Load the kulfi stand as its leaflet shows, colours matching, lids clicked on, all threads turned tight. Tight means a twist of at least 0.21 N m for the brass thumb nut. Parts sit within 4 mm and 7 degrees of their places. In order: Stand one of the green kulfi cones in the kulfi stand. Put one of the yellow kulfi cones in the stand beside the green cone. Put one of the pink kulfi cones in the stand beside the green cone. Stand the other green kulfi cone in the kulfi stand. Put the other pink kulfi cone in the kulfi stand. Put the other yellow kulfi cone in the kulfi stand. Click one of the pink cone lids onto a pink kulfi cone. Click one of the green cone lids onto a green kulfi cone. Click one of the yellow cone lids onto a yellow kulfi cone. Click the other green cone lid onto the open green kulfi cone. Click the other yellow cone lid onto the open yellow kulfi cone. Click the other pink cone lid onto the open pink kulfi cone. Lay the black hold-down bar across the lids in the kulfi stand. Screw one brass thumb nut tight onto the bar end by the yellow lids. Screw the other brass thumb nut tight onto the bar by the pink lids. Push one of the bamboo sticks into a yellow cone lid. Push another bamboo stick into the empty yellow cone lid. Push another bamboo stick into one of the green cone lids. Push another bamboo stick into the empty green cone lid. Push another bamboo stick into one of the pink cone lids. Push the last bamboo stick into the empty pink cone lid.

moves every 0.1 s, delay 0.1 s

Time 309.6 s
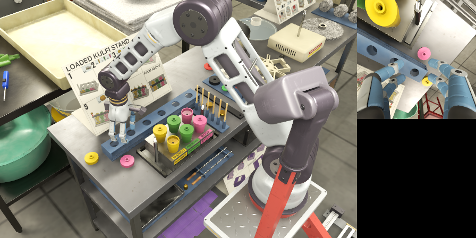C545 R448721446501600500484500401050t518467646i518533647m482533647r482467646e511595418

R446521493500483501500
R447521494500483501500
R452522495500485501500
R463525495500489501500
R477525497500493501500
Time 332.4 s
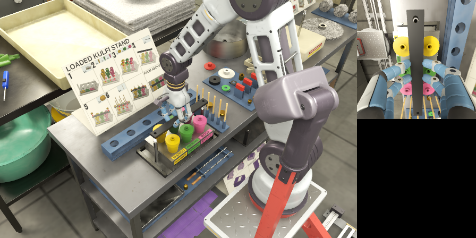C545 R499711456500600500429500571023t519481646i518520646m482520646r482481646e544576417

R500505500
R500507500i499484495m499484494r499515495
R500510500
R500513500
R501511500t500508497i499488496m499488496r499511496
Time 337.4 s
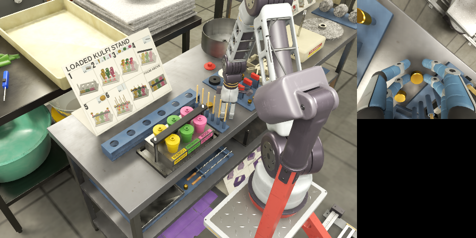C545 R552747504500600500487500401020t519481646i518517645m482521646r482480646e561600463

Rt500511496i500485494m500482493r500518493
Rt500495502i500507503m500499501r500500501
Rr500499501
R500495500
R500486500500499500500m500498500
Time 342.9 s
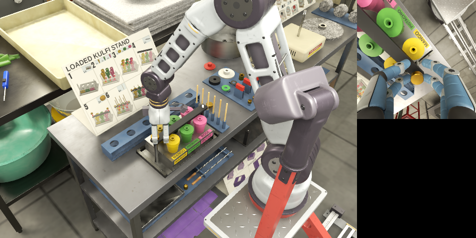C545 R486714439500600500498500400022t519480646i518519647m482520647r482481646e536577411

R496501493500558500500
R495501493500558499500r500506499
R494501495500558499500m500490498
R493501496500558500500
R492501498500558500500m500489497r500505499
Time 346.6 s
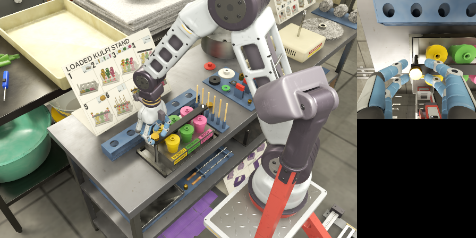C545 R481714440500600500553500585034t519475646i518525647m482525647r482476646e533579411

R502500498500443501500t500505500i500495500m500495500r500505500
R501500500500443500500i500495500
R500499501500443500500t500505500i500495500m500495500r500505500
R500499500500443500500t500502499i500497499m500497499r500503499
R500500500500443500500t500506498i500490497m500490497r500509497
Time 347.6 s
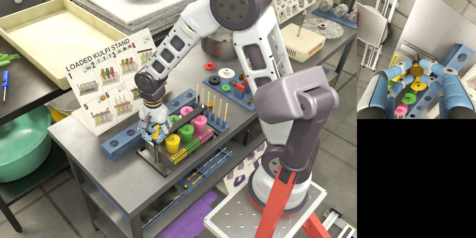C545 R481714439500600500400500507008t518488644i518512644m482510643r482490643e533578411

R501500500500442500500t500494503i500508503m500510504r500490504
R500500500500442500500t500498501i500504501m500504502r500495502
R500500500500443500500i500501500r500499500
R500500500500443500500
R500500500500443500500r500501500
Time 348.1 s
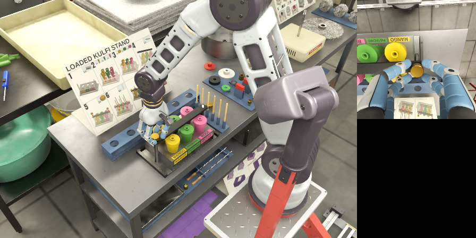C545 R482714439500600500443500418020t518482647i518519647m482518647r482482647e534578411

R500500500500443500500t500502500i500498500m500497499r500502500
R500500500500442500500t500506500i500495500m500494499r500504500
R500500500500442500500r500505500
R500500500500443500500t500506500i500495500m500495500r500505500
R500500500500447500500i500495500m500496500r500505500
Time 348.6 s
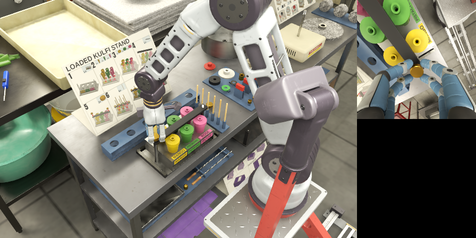C545 R482714439500600500542500409011t518487647i518514647m482513646r482486647e533578411

R500500500500465500500t500502499i500498499m500498499r500502499
R500500500500490500500t500506497i500492496m500491496r500508496
R500500500500519500500t500510495i500486493m500486493r500514493
R500500500500541500500t500507496i500490495m500489495r500511495
R500499500500552500500t500506497i500491496r500511495
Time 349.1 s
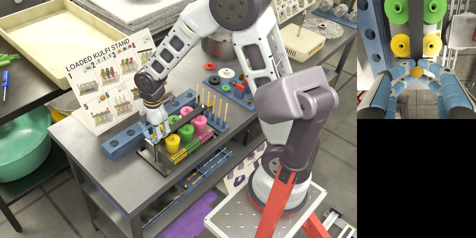C545 R482714439500600500560500420000t519493645i518508644m482510645r482490645e533579411

R500499501500555500500t500505498m500488495r500511495
R500499501500555500500t500506497i500490495m500486494r500513494
R500499501500554500500t500507496i500488494m500484492r500515493
R500499501500554500500t499508496i500487494m500483492r500516493
R500499501500554500500
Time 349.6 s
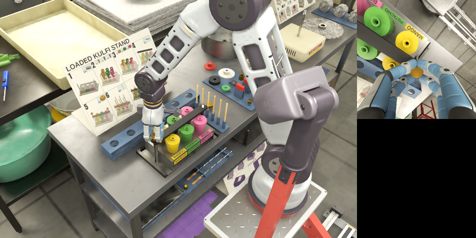C545 R482714439500600500468500405000t519495644i518507644m482510645r482491645e533578411

R500499501500554500500r500515493
R500499501500554500500
R500499501500554500500
R500499501500554499500
R500499501500554499500
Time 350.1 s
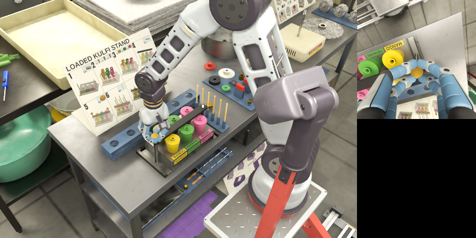C545 R482714439500600500404500473000t519495644i518507644m482510645r482492645e533579411

R500499501500554500500
R501499501500554500500
R501499502500554500500
R501499502500554500500
R501499501500554500500
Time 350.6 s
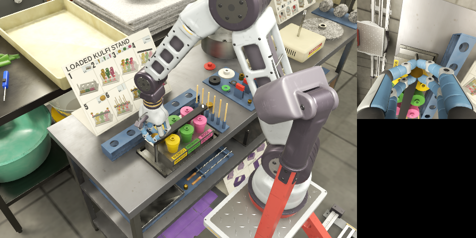C545 R481714439500600500424500564000t519495644i518507644m482507644r482493644e533579411

R501499501500555500500m500487494
R501499501500555499500t500507496m500488494
R501499501500554499500
R501499500500554500500
R501499500500554500500
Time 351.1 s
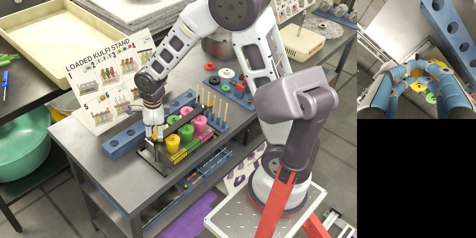C545 R481715439500600500501500600000t519494644i518506644m482507644r482493645e533579411

R501499500500554499500
R501499500500554499500
R501499500500554500500
R501499500500554500500
R501499500500554499500
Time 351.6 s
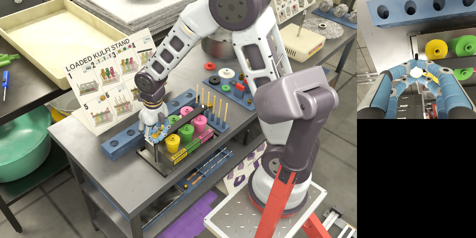C545 R482715439500600500588500547000t519494644i518506644m482507644r482493645e533579411

R500499500500554499500
R500499500500551500500m500488494
R500499500500532500500t499503498i500494497m500493496r500507496
R500499500499511500500t499494501i500504501m500503500r500497500
Rt499489503i500511503m500510503r500490502
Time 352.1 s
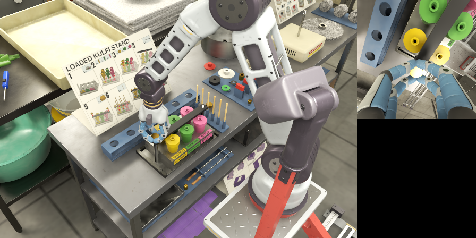C545 R482715439500600500596500473000t519494644i518506644m482507644r482492645e533579411

R500499501500499500500t500488503i500513503m500511503r500489502
Rt500489502i500512502m500512502r500490502
Rt500496501i500505501m500507501r500496501
R500500499500496500500t500500499i500501500m500502500
R500500499500477500500t500502500i500499500m500499500r500501500
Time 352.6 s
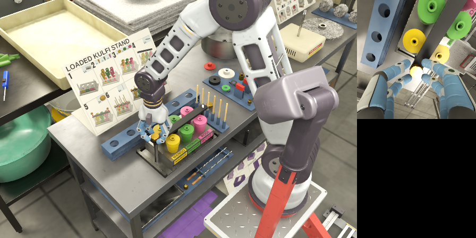C545 R482714440500600500596500474023t519480647i518519647m482519647r482481647e533579411

R500500500500456500500
R500500500500445500500
R500500500500443501500m500499500
R500500500500442501500
R500500500500442500500
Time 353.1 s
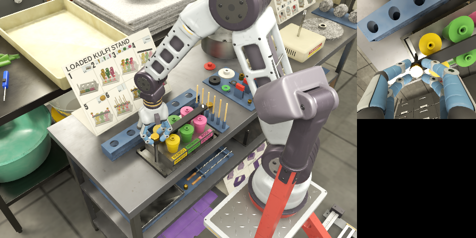C545 R482714439500600500585500553020t519482647i518518647m482518647r482482647e533578411

R500500500500442500500
R500500500500442500500
R501500500500442500500
R500500500500442500500
R500500500500443501500
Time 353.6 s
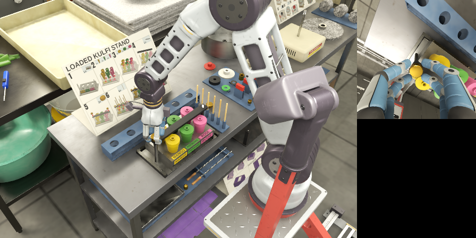C545 R482714439500600500507500600020t519482647i518518647m482518647r482482647e533579411

R500500500500443501500
R500500500500442500500
R500500500500442500500
R500500500500442500500
R500500500500442500500
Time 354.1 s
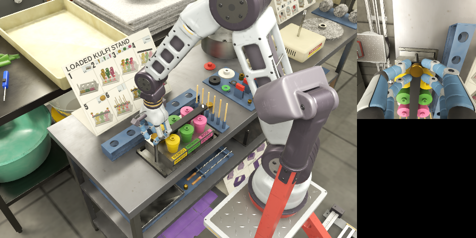C545 R482714439500600500417500556020t519482647i518518647m482518647r482482647e533579411

R500500500500442500500
R500500500500442500500
R500500500500443500500
R500500500500443500500
R500500500500442500500
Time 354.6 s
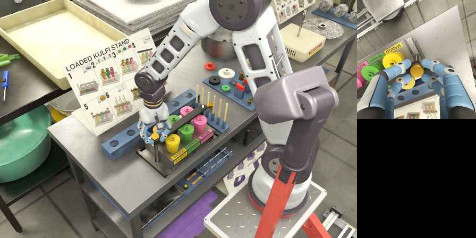C545 R482714439500600500414500449020t519482647i518518647m482518647r482482647e533579411

R500500500500442500500
R500500500500442501500
R500500500500442501500t500503500i500498500m500498500r500502500
R500500500500442500500t500506500i500495500m500495500r500505500
R500500500500442500500i500495500m500495500r500505500
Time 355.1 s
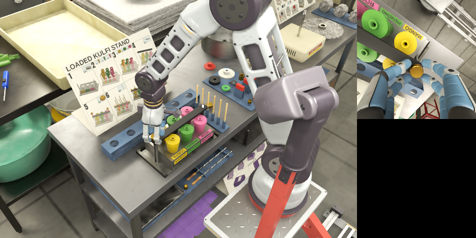C545 R482714439500600500501500400018t519484647i518518647m482517647r482483647e533579411

R500500500500442500500t500506500i500495500m500495500r500505500
R500500500500446500500i500495500m500495500r500505500
R500500500500466500500t500504498i500495498m500495498r500505498
R500500500500490501500t500507496i500489495m500489495r500512495
R500500500500519500500t500507496i500489494m500488494r500513494
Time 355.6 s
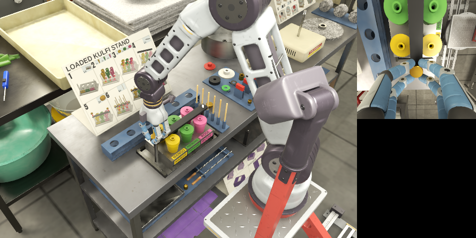C545 R482714439500600500574500433003t519491646i518510646m482511646r482488647e533579411

R500500500500541500500t500505498i500493497m500492496r500509496
R500499500500552500500t499504498i500493497m500490495r500510495
R500499501500555500500t499505498i500492496m500489495r500511495
R500499501500555499500t499506497i500490495m500486494r500513494
R500499501500554499500t500507496i500488494m500484493r500515493
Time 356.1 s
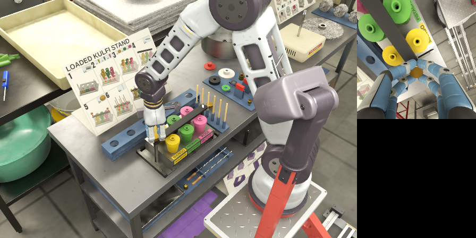C545 R482715439500600500506500400000t519494644i518507644m482510646r482491645e533579411

R500499501500554500500t500508496i500487493m500483492r500515492
R500499500500554500500
R500499500500554500500i500488494m500487493r500512493
R500499500500554499500r500512494
R500498500500554500500t499507497
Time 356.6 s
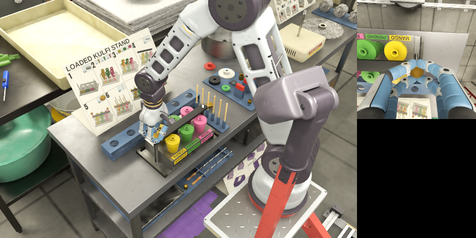C545 R482715439500600500427500431000t519495644i518507644m482507644r482494644e533579411

R500499500500554500500
R501499501500554500500
R500499501500554500500m500488494
R500499501500555500500i500489495r500511494
R500499500500555500500t500506497m500489495
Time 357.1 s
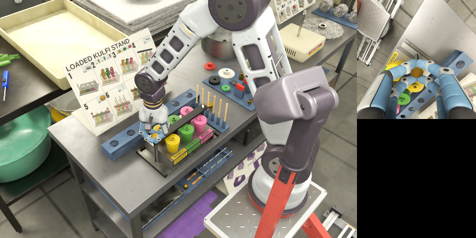C545 R482715439500600500405500531000t519494644i518506644m482507644r482493644e533579411

R500499501500554500500i500490495
R501499501500554499500r500510495
R501499501500554499500
R501499500500554500500m500490495
R501499500500554500500
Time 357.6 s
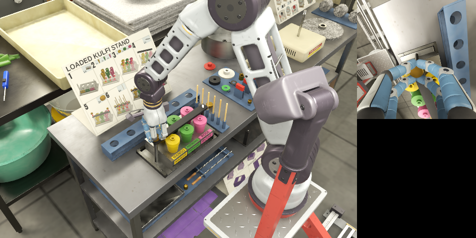C545 R481715439500600500472500596000t519494644i518506644m482506644r482493645e533579411

R501499500500554500500
R501499500500554499500
R501499500500554499500
R501499500500554499500
R501499500500554500500
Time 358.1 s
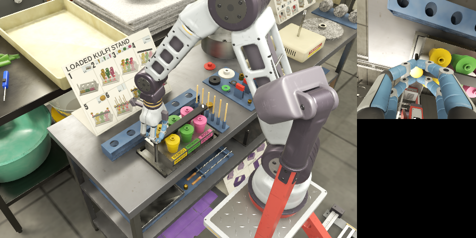C545 R481715439500600500556500583000t519494644i518506644m482506644r482493645e533579411

R501499500500554500500r500511494
R501499500500555500500
R500499500500555499500
R500499500500550499500
R500499500500531500500t499502499i500495498m500495498r500506497
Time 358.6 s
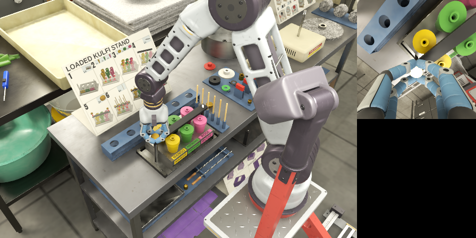C545 R481715439500600500600500491000t519494644i518506644m482506644r482493644e533579411

Rt499494501i500505501m500504500r500497500
Rt499489502i500511503m500511502r500490502
Rt500488502i500512503m500512502r500489502
Rt500490502i500511502m500512503r500489502
Rt500496501i500505501m500506502r500496501
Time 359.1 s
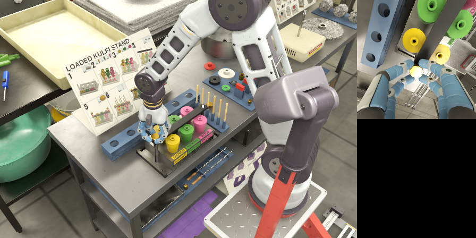C545 R482715439500600500596500473017t518483646i518516646m482516646r482484646e533579411

R500500500500496500500t500499500i500501500m500501500
R500500500500476500500t500501500r500501500
R500500500500455500500
R500500500500445500500t500501500m500499500
R500500500500443500500
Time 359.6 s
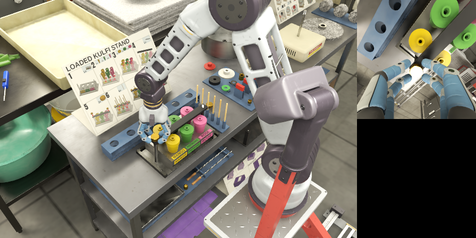C545 R482715439500600500599500515021t519481647i518519647m482519646r482482647e533579411

R500500500500442500500
R500500500500442500500
R500500500500442500500
R500500500500442500500
R500500500500442500500
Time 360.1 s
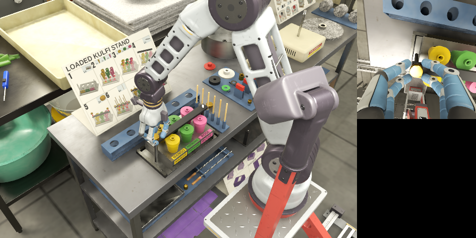C545 R482715439500600500537500593021t519482647i518519647m482518647r482482647e533579411

R500500500500443500500
R500500500500443500500
R500500500500442500500
R500500500499442500500
R500500500499442500500
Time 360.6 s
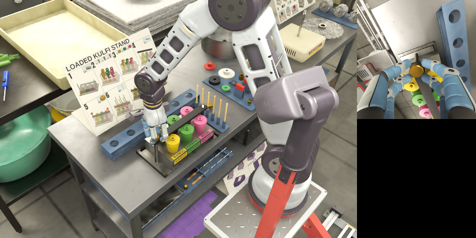C545 R482715439500600501439500579021t519482647i518519647m482518647r482482647e533579411

R500500501500442501500
R500500500500442501500
R500500500500443500500
R500500500500443500500
R500500500500442500500
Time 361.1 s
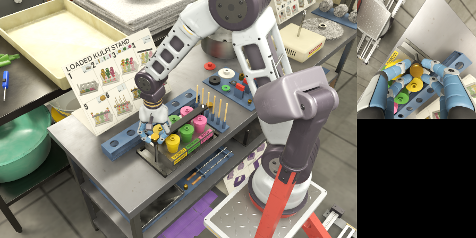C545 R482715439500600500400500498021t519482647i518519647m482518647r482482647e533579411

R500500500500442500500
R500500500500442500500
R500500500500442501500
R500500500500442501500
R500500500500442500500t500502500i500498500m500498500r500502500
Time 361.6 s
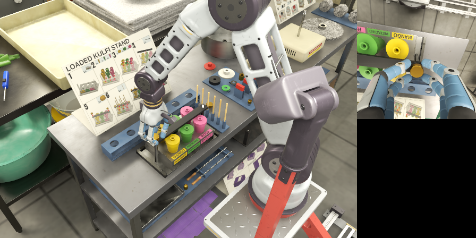C545 R482715439500600500461500408021t519482647i518519647m482518647r482482647e533579411

R500500500501442500500t500505500i500495500m500495500r500505500
R500500500501443500500t500505500i500495500r500505500
R501500500500443500500t500505500i500495500m500495500r500505500
R500500500500446500500t500505500i500495500m500495500r500505500
R500500500500465500500t500503499i500495498m500495498r500505498
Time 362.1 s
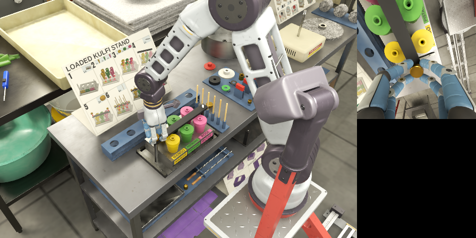C545 R482715439500600500559500419009t519488647i518513647m482513647r482487647e533579411

R500500500500490500500t500506497i500489495m500489495r500511495
R500500500500520500500t500508495i500487493m500487493r500515493
R500499500500542500500t500506497i500491496m500490496r500511495
R500499500500553500500i500492496m500489495r500511495
R500499501500555500500t500505498i500491496m500488495r500511495
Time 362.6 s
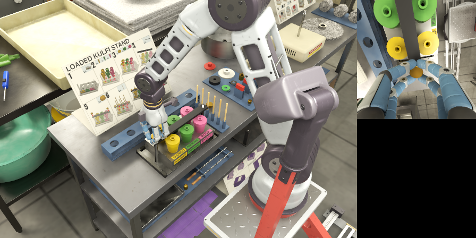C545 R482715439500600500543500410000t519493644i518507644m482510645r482492645e533579411

R500499501500555500500t500506497i500490495m500487494r500512494
R500499500500555500500t500507497i500488494m500485493r500514493
R500498500500555500500m500486493
R501498500500555500500t499507497
R501498501500555500500
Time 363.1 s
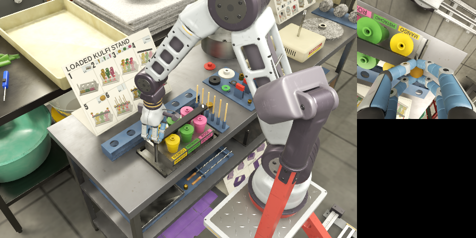C545 R481715439500600500457500410000t519494644i518506644m482507644r482493645e533579411

R500498500500555500500t499509496i500486494m500485493r500515493
R500498500499555500500
R500498500499555500500
R501498501500555500500r500514493
R500499501500555499500t500507497i500488494m500487494r500512494
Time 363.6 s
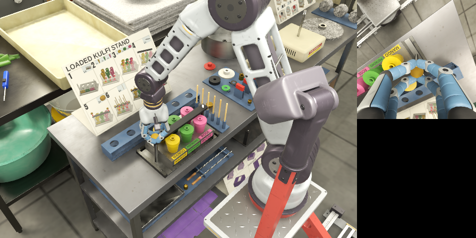C545 R482715439500600500400500496000t519494644i518506645m482507645r482494645e533579411

R500499501500555499500t500506498i500490495m500489495r500511495
R500498500500555500500i500491496m500490496r500510496
R501498500501555500500t499505498i500492497m500491497r500509496
R501499500500555500500t499503499i500495498m500494498r500506497
R501499501500555500500t499501500i500497499m500497499r500503499
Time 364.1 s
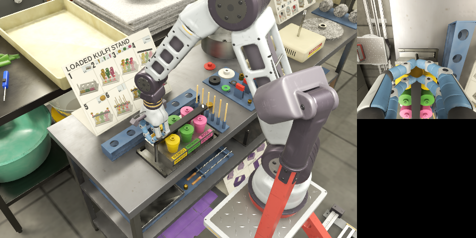C545 R481715439500600500442500581000t519494645i518506645m482507645r482494645e533579411

R501499501500552500500i500499500r500502499
R501499500500534500500t500502499m500497499
Rt500501500i500502501m500497500r500500499
Rt500502499i500503501m500498499r500498500
Ri500504501m500498499r500497501
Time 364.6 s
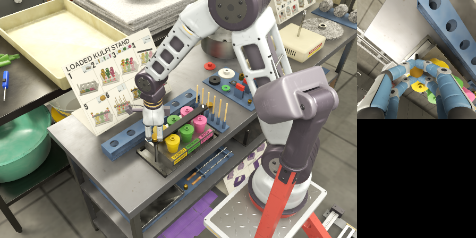C545 R481715439499600500497500600000t519491646i518503644m482508646r482495645e533579411

R501499500500504499500m500499499
R501499500500523499500t500501500i500505502m500499500
R501499500500539500500r500497501
R501499500500531500500r500496502
Ri500507503
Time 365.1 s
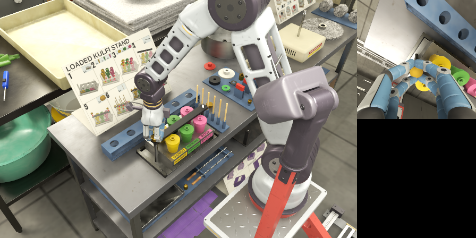C545 R481715439500600500532500595000t519490647i518501644m482510647r482497644e533579411

R501498500500503500500i500508503m500498499r500494502
hold
R501498500500503500500
R501498500500515500500
R501498500500525500500
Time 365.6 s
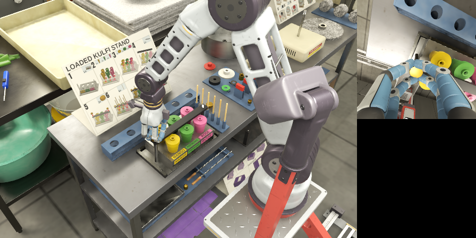C545 R481715439500600500539500592000t519490647i518501644m482511647r482497645e533579411

R500498500500520500500
hold
R500498500500503500500
Ri500508503r500494502
hold
hold
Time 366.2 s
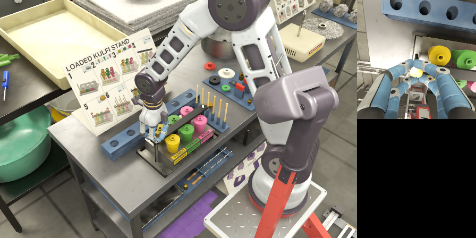C545 R482715439500600500557500582000t519489648i518501644m482511647r482498644e533579411

hold
R501497500
R501496500
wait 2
R500497500500494500500t500502499i500504501m500499500r500497501
R500497500500486500500t500499500i500501500m500499500r500499500
R501497500500482500500m500501500
R501497500500483500500
R501497500500490500500t500498500i500500499m500502500r500500499
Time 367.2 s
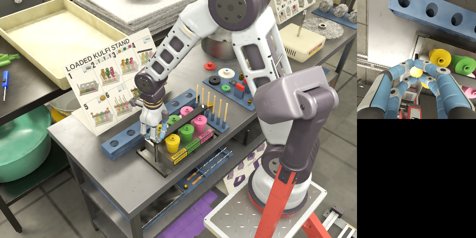C545 R482715440500600500539500592000t519488647i518503645m482511647r482495645e533579411

Rt500498500i500500499m500502500r500500499
Rt500495500i500505499m500505500r500496499
R500498500500500500500t500493500i500514501m500508500r500488500
Rt500494499i500519501m500508500r500484500
Ri500520502m500505500r500483501
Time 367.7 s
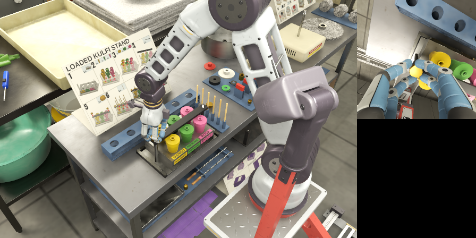C545 R482715440500600500534500594012t519482648i518510645m482517647r482489645e533578411

Ri500512501m500501500
R500497500i500502501r500498501
R500489500i500497501r500503501
R501481501500499500500
R504479504500495500500i500497500
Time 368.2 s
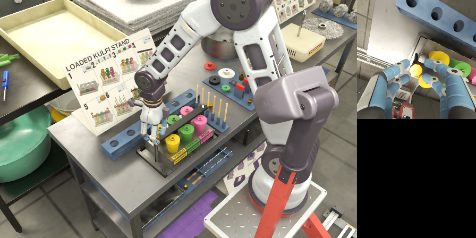C545 R481712440500600500534500594027t519480647i518523647m482520647r482477646e535578410

R509482510500487500500t500497500i500502500m500503500r500498500
R517488521499472500500t500494500i500505500m500507500r500494500
R524493531500460500500
R527496536500453500500
R528496536501451500500i500502500
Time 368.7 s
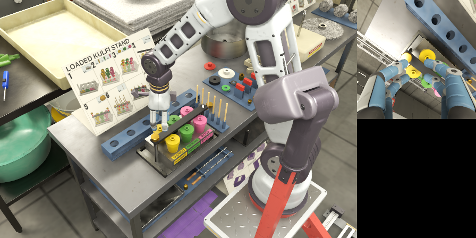C545 R489704450499600500490500599035t519474647i518525647m482526647r482474647e544575412

R529497537501450500500
R529496537501450500500
R529496538500450499500
R529495537501450499500
R528496537501450500500
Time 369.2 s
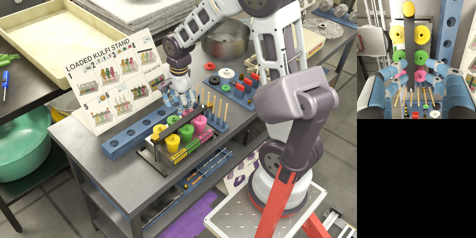C545 R504702469500600499416500554037t519474647i518527647m482527647r482473647e550575419

R528496536501450500500
R528497537501450500500
R529496537501449500500
R529496537501450499500
R529496536501450499500
